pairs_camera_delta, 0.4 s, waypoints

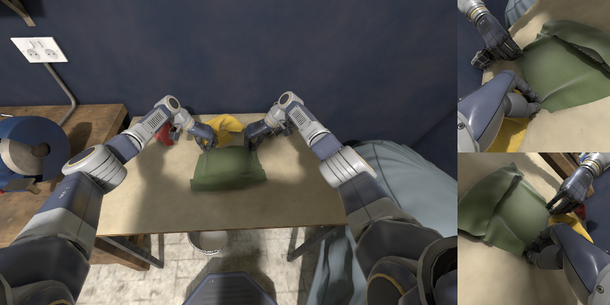R 105 -21 783, 0 64 77, -100 5 -4, 0, tips 19 48 123, 20 63 125, 4 49 125, -12 51 122, -28 53 109. L -95 -15 777, 0 64 77, -100 5 -4, 2, tips 14 -40 125, 22 -51 126, 4 -62 125, -13 -51 121, -27 -53 109. Base. Head -3 50. Camera 1402, 0 -64 -77

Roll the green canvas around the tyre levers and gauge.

R: position x=+4 y=-4 z=-8 rotation rx=-0.4 ry=+0.2 rz=-0.1 thumb thumb_x=-1 thumb_y=+16 thumb_z=-7 index index_x=+0 index_y=-8 index_z=-3 middle middle_x=+0 middle_y=-7 middle_z=-3 ring ring_x=+0 ring_y=+0 ring_z=+0 little little_x=+0 little_y=+0 little_z=+0 | L: position x=-2 y=-3 z=-7 rotation rx=-0.1 ry=-0.1 rz=+0.1 grip=-2 thumb thumb_x=+3 thumb_y=-25 thumb_z=-11 index index_x=-2 index_y=+13 index_z=-6 middle middle_x=+0 middle_y=+5 middle_z=-2 ring ring_x=+0 ring_y=+0 ring_z=+0 little little_x=+0 little_y=+0 little_z=+0 | base forward=+0 left=+0 turn_left=+0.0
